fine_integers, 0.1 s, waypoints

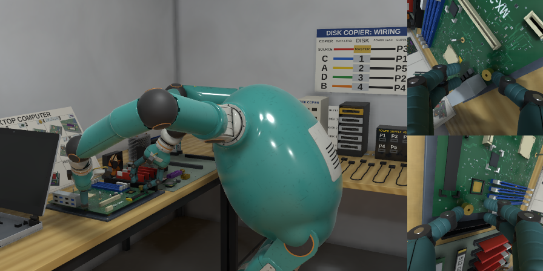R 381 173 47, 56 9 -82, 80 17 57, 28, tips 0 -25 146, 12 20 147, -12 20 147. L 455 377 52, 38 -52 -77, -46 62 -64, 43, tips 0 32 145, 12 -28 146, -12 -28 146. Base. Camera -416 1470 500, 39 -90 -19, -92 -40 -1
38139,17274,4668,16937,20667,6265,2768,0,-2485,14625,1151,2009,14675,-1152,1977,14670,45487,37650,5213,-8635,26329,-9594,4312,0,3227,14548,1152,-2824,14636,-1151,-2767,14618,0,0,0

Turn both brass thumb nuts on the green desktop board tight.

36851,17876,4692,16989,20590,6410,2409,0,-1985,14525,1151,1922,14675,-1152,1950,14677,45485,39097,5120,-8563,26251,-9676,3839,0,2712,14555,1152,-2832,14630,-1151,-2776,14612,23,24,-2
